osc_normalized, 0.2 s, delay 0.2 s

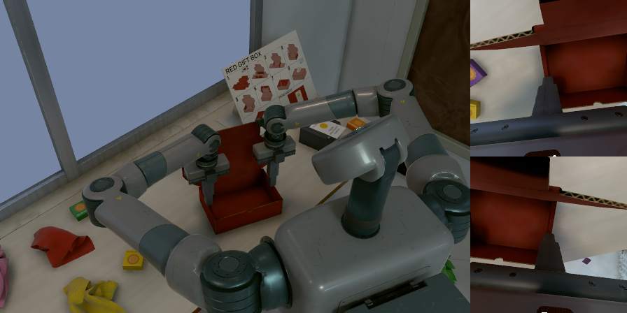R 608 -116 86, -1 0 -100, 0 -100 0, 0. L 609 105 85, 1 0 -100, 0 -100 0, 0. Base. Camera -373 413 1233, 68 -28 -68, -38 -93 0

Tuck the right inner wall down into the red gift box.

[-0.004, -0.114, 0.141, -0.003, -0.123, 0.000, 1.00, 0.009, 0.127, 0.172, 0.000, 0.000, 0.000, 1.00, 0.002, 0.001, 0.001]
